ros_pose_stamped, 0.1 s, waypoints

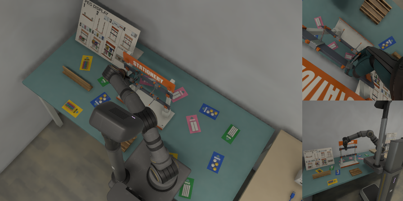R 381 393 1067, 93 -20 -30, -31 1 -95, 14, tips 12 21 104, 13 59 105, 6 37 54. Base. Camera -258 -96 2453, 37 23 -90, 59 -80 4
pose: {position: {x: 0.3813, y: 0.3934, z: 1.0669}, orientation: {x: -0.524, y: 0.614, z: -0.469, w: 0.357}}
gripper: {position: 0.0138}
thumb: {thumb_x: 0.0123, thumb_y: 0.0215, thumb_z: 0.1043}
index: {index_x: 0.0129, index_y: 0.0585, index_z: 0.1051}
middle: {middle_x: 0.0055, middle_y: 0.0373, middle_z: 0.0543}
base: {forward: 0.0000, left: 0.0000, turn_left: 0.000}

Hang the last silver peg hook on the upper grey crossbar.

pose: {position: {x: 0.3815, y: 0.3935, z: 1.0656}, orientation: {x: -0.524, y: 0.615, z: -0.468, w: 0.358}}
gripper: {position: 0.0136}
thumb: {thumb_x: 0.0123, thumb_y: 0.0209, thumb_z: 0.1042}
index: {index_x: 0.0131, index_y: 0.0595, index_z: 0.1051}
middle: {middle_x: 0.0055, middle_y: 0.0373, middle_z: 0.0542}
base: {forward: 0.0000, left: 0.0001, turn_left: 0.000}
